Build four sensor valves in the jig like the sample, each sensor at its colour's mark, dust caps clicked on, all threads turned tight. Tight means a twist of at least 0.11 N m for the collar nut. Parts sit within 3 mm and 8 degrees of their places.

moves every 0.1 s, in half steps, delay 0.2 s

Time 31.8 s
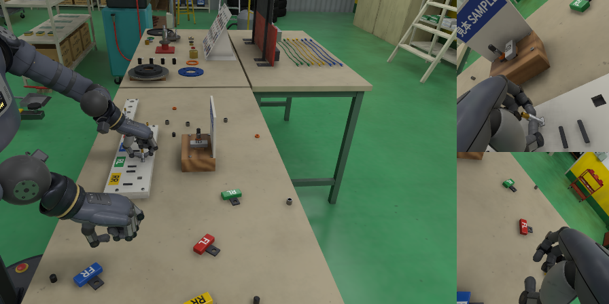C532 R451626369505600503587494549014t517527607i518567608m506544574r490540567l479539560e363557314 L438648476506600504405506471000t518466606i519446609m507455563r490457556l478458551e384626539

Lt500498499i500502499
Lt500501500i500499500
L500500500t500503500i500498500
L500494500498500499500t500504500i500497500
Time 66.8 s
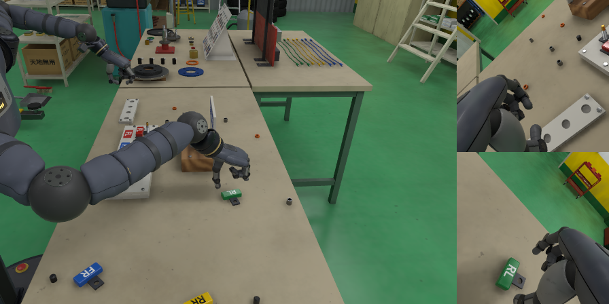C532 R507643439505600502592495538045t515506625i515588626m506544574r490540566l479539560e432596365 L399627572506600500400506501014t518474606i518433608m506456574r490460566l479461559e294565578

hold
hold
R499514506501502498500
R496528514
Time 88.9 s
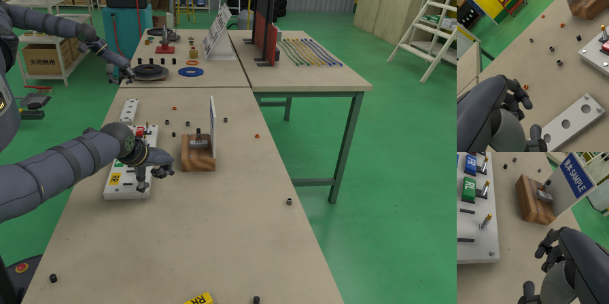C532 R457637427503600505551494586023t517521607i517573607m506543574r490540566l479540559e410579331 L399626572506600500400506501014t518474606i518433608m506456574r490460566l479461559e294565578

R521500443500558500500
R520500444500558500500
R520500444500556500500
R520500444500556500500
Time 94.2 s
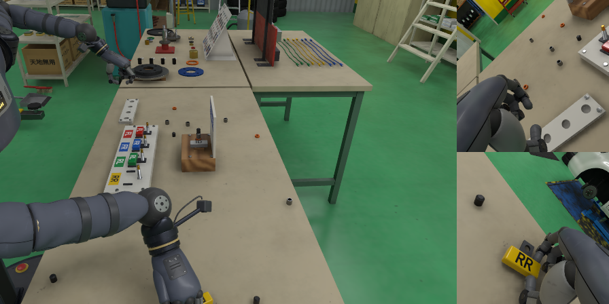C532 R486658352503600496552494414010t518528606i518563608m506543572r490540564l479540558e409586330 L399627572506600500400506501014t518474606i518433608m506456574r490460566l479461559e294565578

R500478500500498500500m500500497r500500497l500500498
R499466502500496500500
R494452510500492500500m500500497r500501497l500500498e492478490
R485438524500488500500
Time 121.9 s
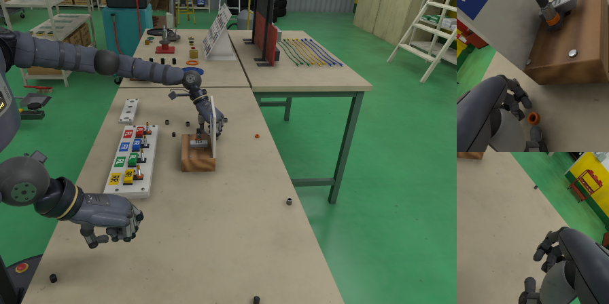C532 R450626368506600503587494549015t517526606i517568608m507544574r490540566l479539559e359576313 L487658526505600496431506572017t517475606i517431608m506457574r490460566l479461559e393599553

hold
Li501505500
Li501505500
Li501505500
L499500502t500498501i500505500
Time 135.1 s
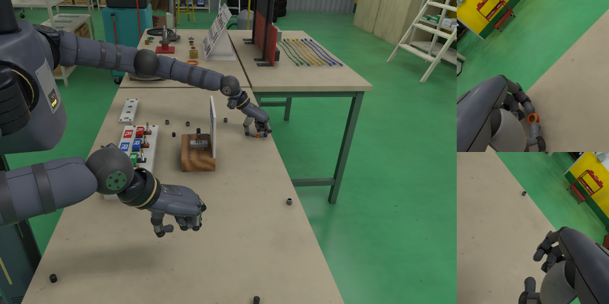C532 R480626376506600503587494549015t517526606i517568608m507544574r490540566l479539559e389576321 L532658531506600499401506511007t517470607i518441609m506456574r490460566l478461560e428597553

L500488500m500500497r500500497
L502476501m500500497r500500497l501500498e500482507
L500466500t500497498m500500497r500500497l500500498
L500448500
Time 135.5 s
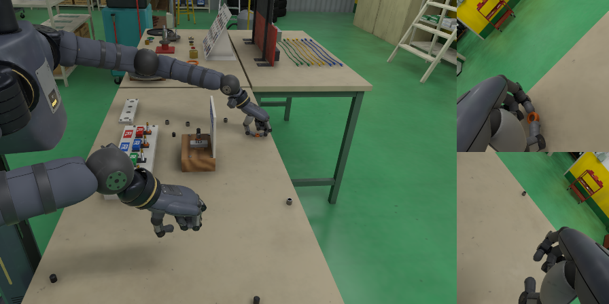C532 R480626376506600503587494549015t517526606i517568608m507544574r490540566l479539559e389576321 L532657531506600499401506511005t518469607i518441608m507456570r490460562l479461556e428597553

L499432502i501506497m500500497r500500497l500500498
L501420503
L498420503m500500497r500499497l500499498
L500434507
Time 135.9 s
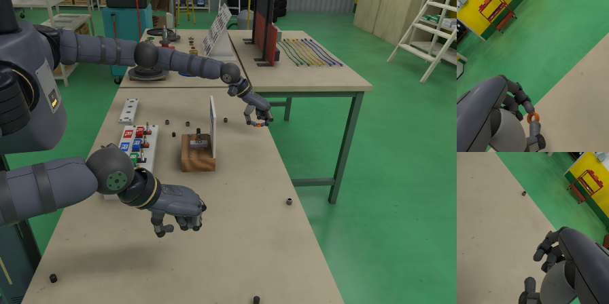C532 R480626376506600503587494549015t517526606i517568608m507544574r490540566l479539559e389576321 L532645532506600499401506511005t518468607i518441608m507456567r490460559l479460554e428591556

L500462516m500499498l500499498
L500486516
L501494510m500499498r500499499l500499499
hold
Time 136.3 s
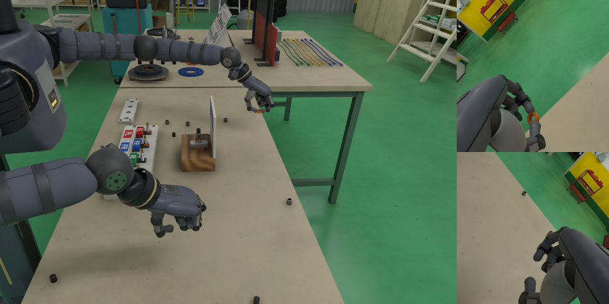C532 R480626376506600503587494549015t517526606i517568608m507544574r490540566l479539559e389576321 L532633534506600500401506511005t518468607i518441608m507456564r490459557l478459552e428586558

hold
Lr499498499
B496500500
B484500500
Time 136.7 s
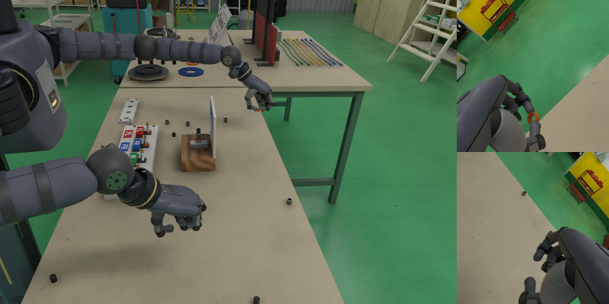C532 R480626376506600503587494549015t517526606i517568608m507544574r490540566l479539559e389576321 L532633534506600499401506511006t518468607i518441608m507455562r490458556l478458551e428585559

B468500500
B455500499
B449500499
B449500499
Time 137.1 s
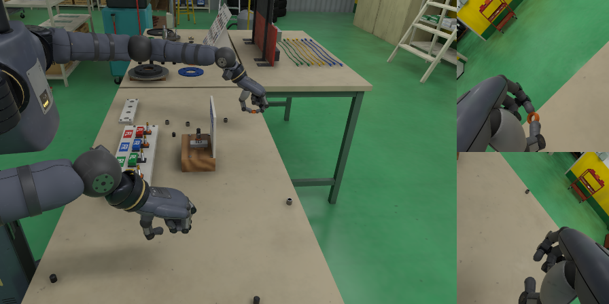C532 R472627375505600502587495549015t517526606i517568608m507544574r490540566l479539559e383576319 L524634532505600499401505511006t518468607i518441608m507455562r490457556l478458551e421585557

B457500500
B472500500
B488500500
hold
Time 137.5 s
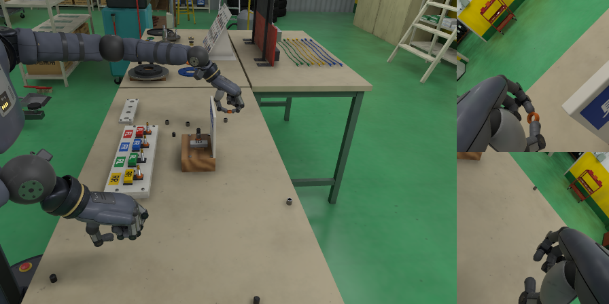C532 R450626369506600503587493549015t517526606i517568608m507544574r490540566l479539559e360576313 L502632526506600499401506511006t518468607i518441608m507455562r490457556l478458551e399585551

hold
hold
hold
hold
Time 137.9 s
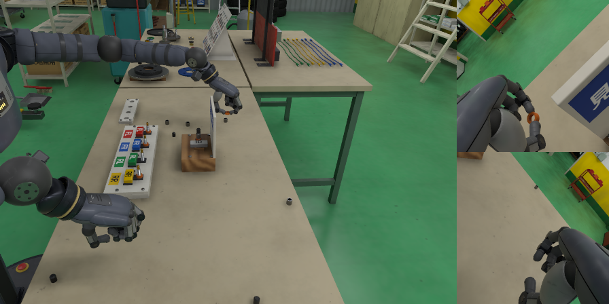C532 R451627369505600502587494549015t517526606i517568608m507544574r490540566l479539559e360576313 L503633527505600499401505511006t518468607i518441608m507455562r490457556l478458551e399585551

hold
hold
hold
hold
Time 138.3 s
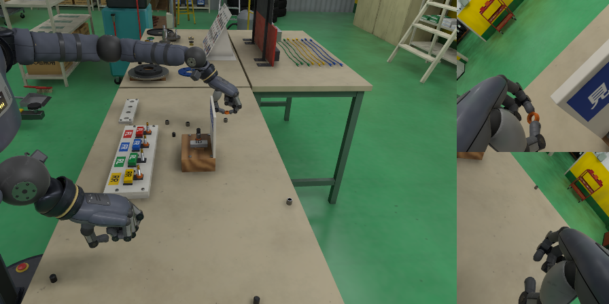C532 R451626369506600503587494549015t517526606i517568608m507544574r490540566l479539559e360576313 L503633526506600499401506511006t518468607i518441608m507455562r490457556l478458551e399585551

L484498500500502500500t499497497
L466500498500506500500
L442502499500514500500
L421500499500522500500t499498498i501505498
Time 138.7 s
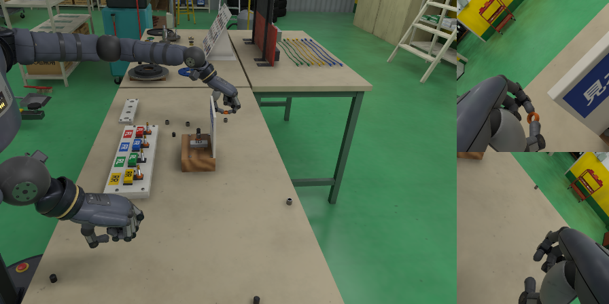C532 R451626369506600503587494549015t517526606i517568608m507544574r490540566l479539559e360576313 L501633526506600499401506512005t518468607i518441608m507455562r490457556l478458551e398585552

L403500497500530500500m500500501r500500501
L393500495499538502500t500498498m500500502l501500501e423500568
L390500491499542502500m500500501
L392500485499544502500t501497498i501506498
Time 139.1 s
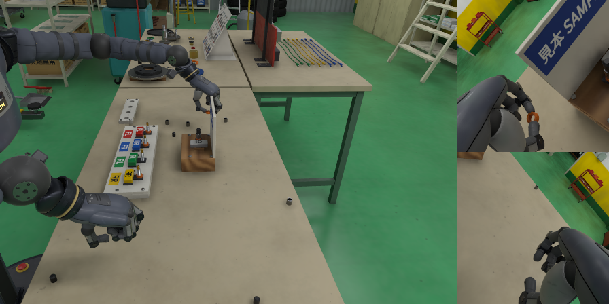C532 R451626369506600503587494549015t517526606i517568608m507544574r490540566l479539559e360576313 L483633526506600499405506530005t517468606i518441608m507455563r490457556l478458551e386587565

L397502472499548502500m500500499r500500499l500500499
L404500458499550502500
L418500435499550502500
L431500418499550502500
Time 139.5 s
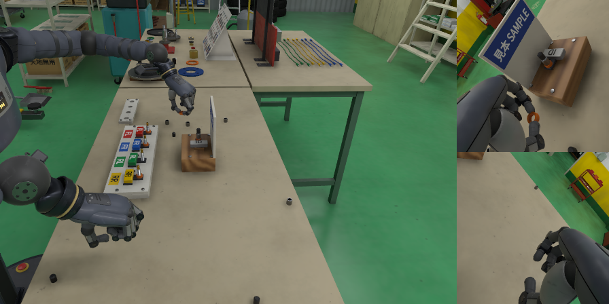C532 R451626369506600503587494549015t517526606i517568608m507544574r490540566l479539559e360576313 L461633521506600497420506559005t517468607i519441609m507455563r490457556l478458551e371588576

L448500405499548502500e526504485
L462500397499546502500e543502475
L470502392499544502500t500498498i500505497
L471508393499540502500t500500498i500504498m500500501r500500501l501500501
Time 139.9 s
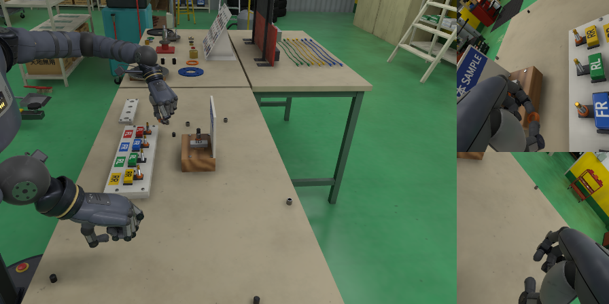C532 R451626369506600502587494549015t517526606i517568608m507544574r490540566l479539559e360576313 L447633504504600496445506583005t517468607i519441609m507455563r490457556l478458551e370589576

L475514403499534502500i500503498m500501503r500501502l501501502
L478520416500526500500t500500499m500501504r500501503l501501503
L483522440500516500500t500499499r500501503
L488518462498510499500
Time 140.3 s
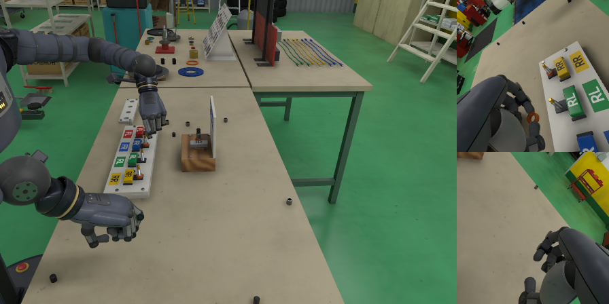C532 R451626369506600502587494549015t517526606i517568608m507544574r490540566l479539559e360576313 L441636480502600495472505596006t517469606i518441608m507456566r490458558l479459553e384593566

L494510482
hold
L500500500
hold
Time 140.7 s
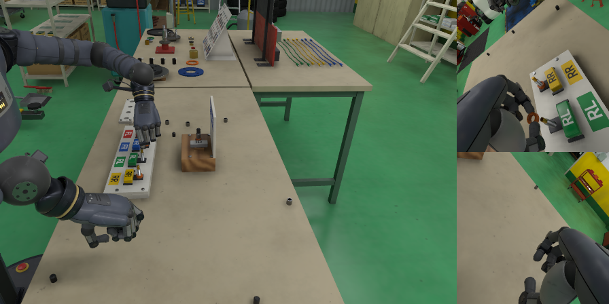C532 R451626369506600503587494549015t517526606i517568608m507544574r490540566l479539559e360576313 L439638475502600494476506597006t517469606i518441608m507456567r490459560l479459554e386595563

hold
L494506499
L489514498501500503500
L491518499
L496518500
L498520499
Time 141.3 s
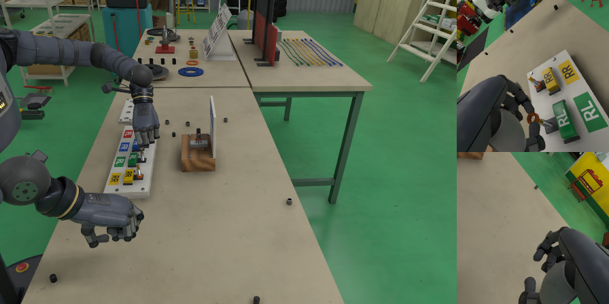C532 R451626369506600503587494549015t517526606i517568608m507544574r490540566l479539559e360576313 L438641475501600495476505597006t517469606i518441608m507456567r490459560l479459554e385596563

L500522500
L500526500
L500528500e498506499
L500526500
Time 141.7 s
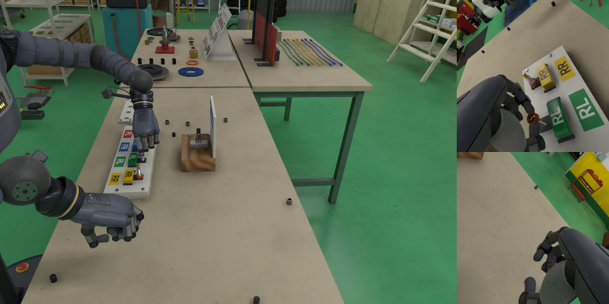C532 R451626369506600503587494549015t517526606i517568608m507544574r490540566l479539559e360576313 L438645474501600494476506597006t517469606i518441608m507456567r490459560l479459554e385598563

L500522500
L500516500
L500510500
hold
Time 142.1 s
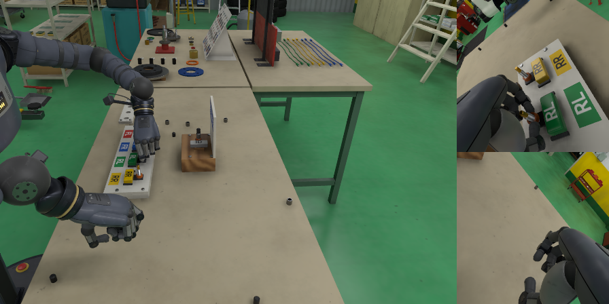C532 R451626369506600503587494549015t517526606i517568608m507544574r490540566l479539559e360576313 L438650474501600494476505597006t517469606i518441608m507456567r490459560l479459554e384600562

hold
hold
Lt500499500i500501500
L500500500500502500500t500500499i500501500
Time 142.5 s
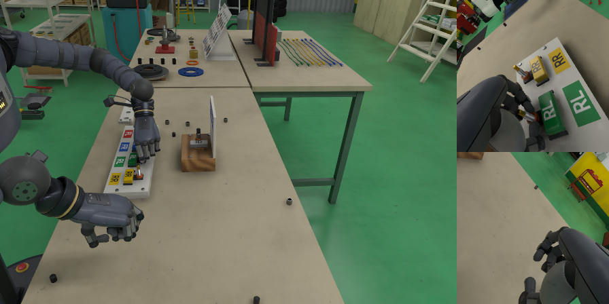C532 R451626369506600503587494549015t517526606i517568608m507544574r490540566l479539559e360576313 L438651474501600494476506597006t517469606i518441608m507456567r490459560l479459554e384600562

Lt500502500i500499500
L500498500500500500500t500504501i500497500
L500490500500498500500t500505501i500496499
L499478502t499505500i499493499m500500502r500500502l500501501
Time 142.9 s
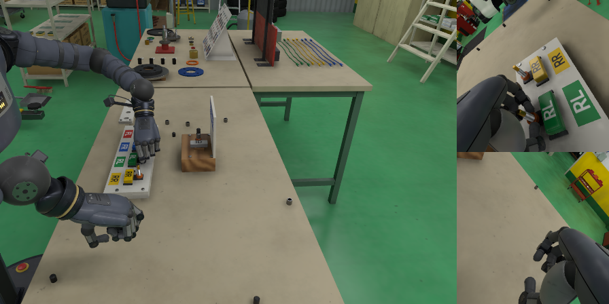C532 R451626369506600503587494549015t517526606i517568608m507544574r490540566l479539559e360576313 L438651474501600494477506597008t517471606i518439608m507456567r490459560l479459554e384600562

L499458502t500501499m500500504l500501503
L501442505500498500500m500500505r500500503l500501504
L504442535500494500500m500500505l500501504
L507454570500488500500t500499500r500500502l500500502
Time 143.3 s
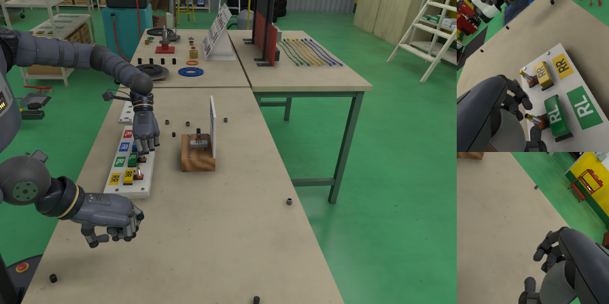C532 R451626369506600503587494549015t517526606i517568608m507544574r490540566l479539559e360576313 L438644475501600494476506597015t517475606i517433607m507456570r490459562l478460556e385598563

L508474594500480500500r500500502l501500501e446476549
L509490608500476500500l501500501e437480548
L509500611500472500500e432486545
L510502610500470500500r500501501e434488539
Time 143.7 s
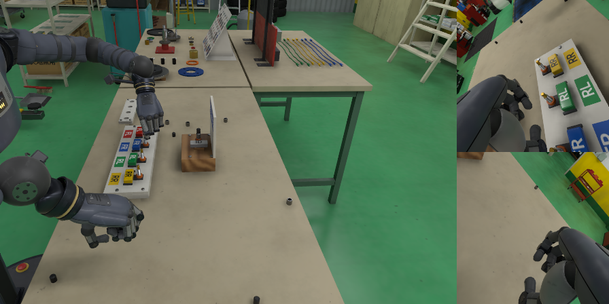C532 R451626369506600503587494549015t517526606i517568608m507544574r490540566l479539559e360576313 L439636490502600495465506594014t517474606i517432607m507456574r490459564l479461559e378593570

L510502610502468501500e437488534
L510500610502468501500r500501501e440486529
L510506610500468500500
L510512610500468500500
